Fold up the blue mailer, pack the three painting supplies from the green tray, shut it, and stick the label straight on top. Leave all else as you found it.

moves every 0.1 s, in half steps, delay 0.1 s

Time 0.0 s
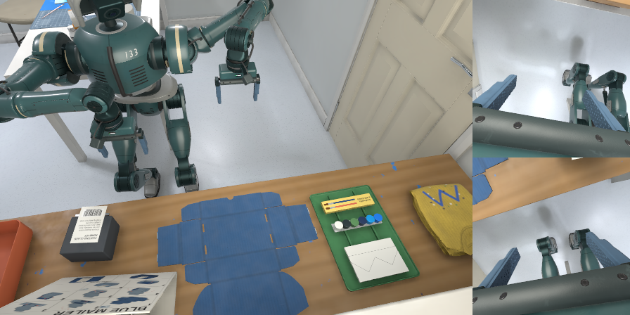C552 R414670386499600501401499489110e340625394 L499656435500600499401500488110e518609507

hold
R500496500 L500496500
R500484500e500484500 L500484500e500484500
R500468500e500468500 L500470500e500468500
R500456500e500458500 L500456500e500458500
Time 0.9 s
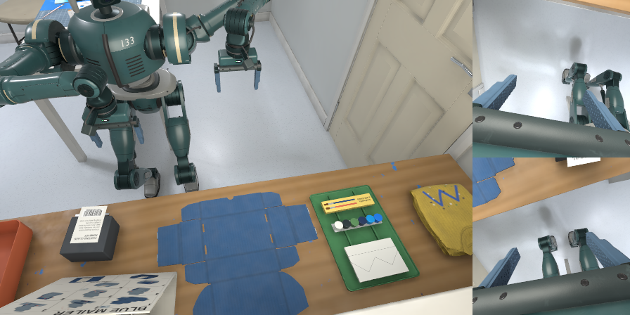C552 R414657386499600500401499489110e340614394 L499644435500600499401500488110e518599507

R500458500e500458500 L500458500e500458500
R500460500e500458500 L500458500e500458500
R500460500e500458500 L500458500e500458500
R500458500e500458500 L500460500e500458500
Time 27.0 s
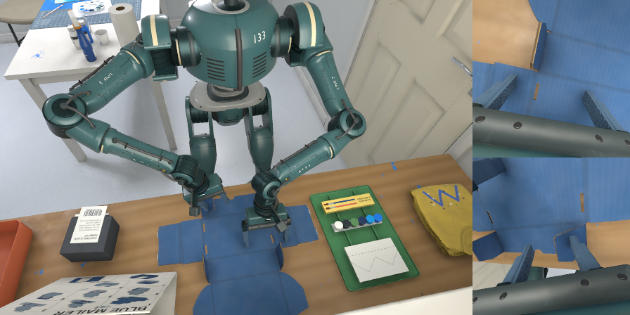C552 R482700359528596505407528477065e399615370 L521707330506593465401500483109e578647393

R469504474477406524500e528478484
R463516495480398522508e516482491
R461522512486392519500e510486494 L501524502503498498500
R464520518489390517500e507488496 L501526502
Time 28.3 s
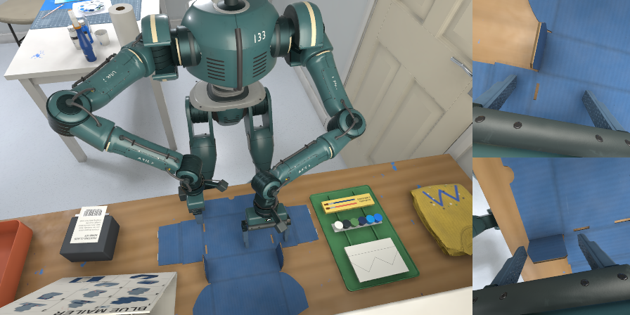C552 R468705357500600500518500402085e404610368 L521707330506594465401500483109e578647393

hold
hold
R498502497
hold
R500502496
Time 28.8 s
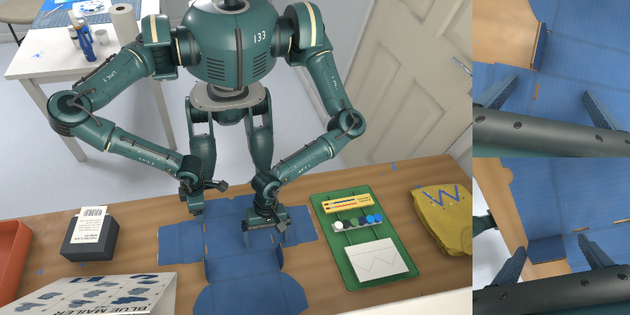C552 R468705357500600500518500402085e404611368 L521707330506594465401500483109e578647393

R505504488
R508502482500502500500
R507492480497502499500
R506478474495502498500
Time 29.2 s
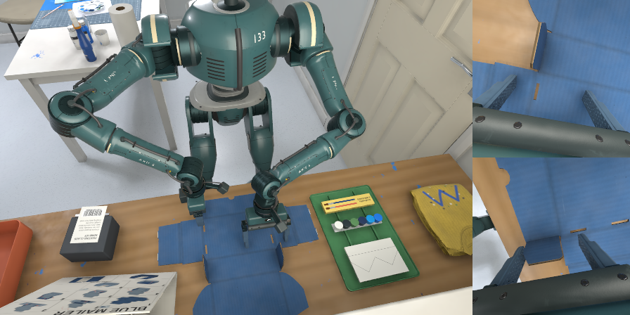C552 R468705356500600500518500402086e405611367 L521707330506594465401500483109e578647393

R505472468492502498500
R505470463492500498500
R506470458492500498500
R507474455493500499500
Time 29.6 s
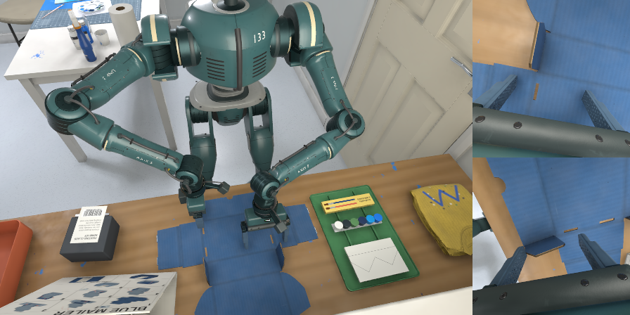C552 R469699351501600497517496402087e404608367 L521707329506593465402500481109e577647392

R508480452
R508490452 L501532506504504495500
R508498452497502499500 L502530508496504493500
R508506452499502498500 L502528508486502492500
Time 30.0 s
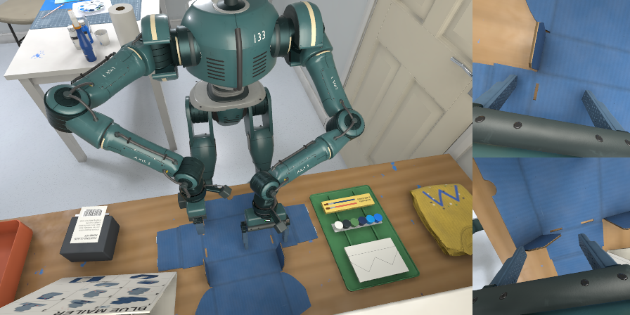C552 R471694344500600495517495402087e406606367 L521707329507593464402500481109e577647392

R504514454500500500500e522502490 L502526508479502491500
R503520460500500500500e524506489 L502524508477502492500
R501522470e512514493 L502524508477502492500
R498522480e507512496 L502522508477502492500
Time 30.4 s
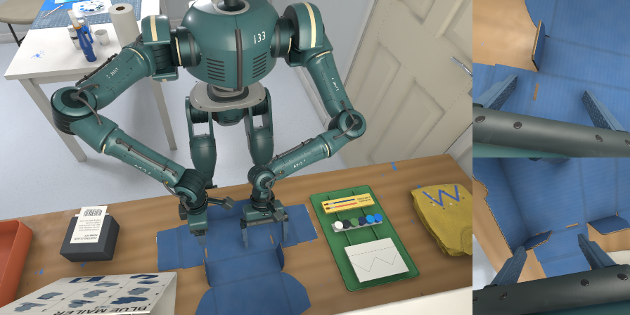C552 R473694335501600498517497402085e410607365 L521706329510585448402500481109e580649395

R499520489 L502522508484502493500
R496516493498500501500 L500524509493502495500
R498500485500498500500
R500484470501496502500 L500524509
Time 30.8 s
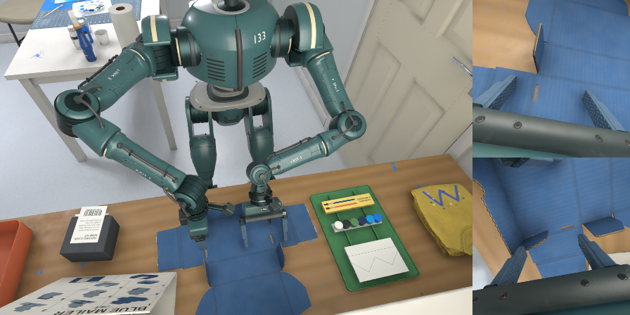C552 R473694333501600499517499401085e411608364 L521706329512576436402501482110e581651396

R507478446501496502500
R511484425
R514504414
R514524419
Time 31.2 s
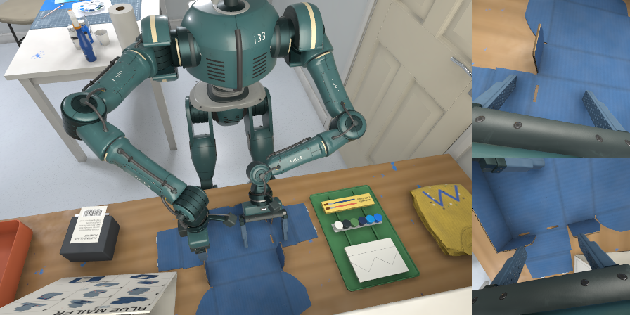C552 R474691323500600500519500402085e416608363 L521706329512576436402501482110e581651396

R512544439e557534487
R505556460
R501556486
R499546503
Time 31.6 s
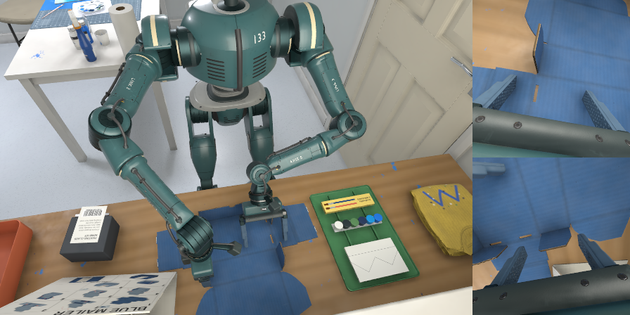C552 R477699309500600501519501402085e428616360 L521706329512576436402500482110e581651396

R500526504
R499510503
hold
hold
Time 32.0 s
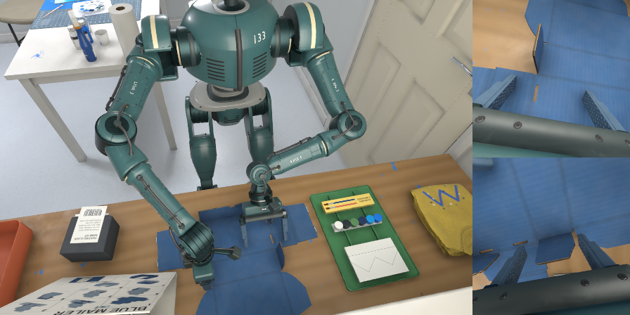C552 R477705310500600500519500402085e429619360 L521706329512576436402500482110e581651396

hold
hold
hold
R500500500
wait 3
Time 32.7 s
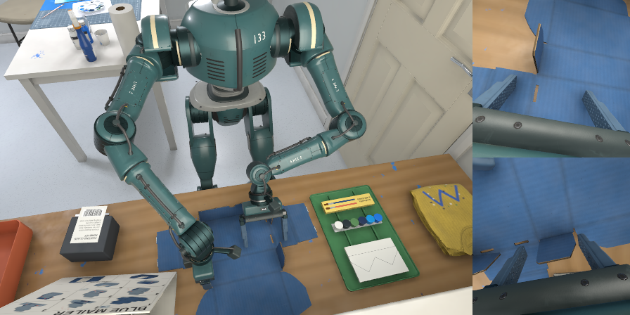C552 R477705310500600500519500402085e428619360 L521706329512576436402501482110e581651396

R499504507500498500500 L500526504
R499502514500496500500 L501526502
R498490517503498501500
R497480520505498502500 L503526501
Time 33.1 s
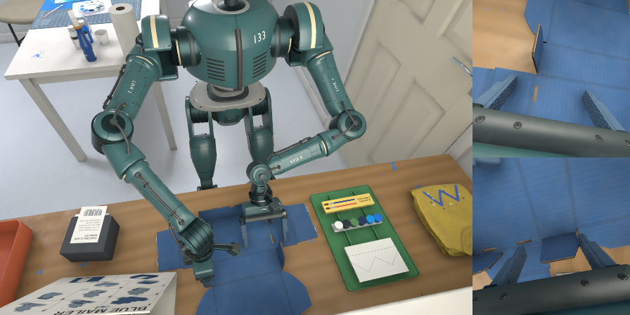C552 R476704312500600499521499402086e427619360 L521706329512576436402500482109e581651396

R497476527510498501500 L503526501
R493476533512500500500
R493478541510500501500e480474502
R491482542508500502500 Le490506499
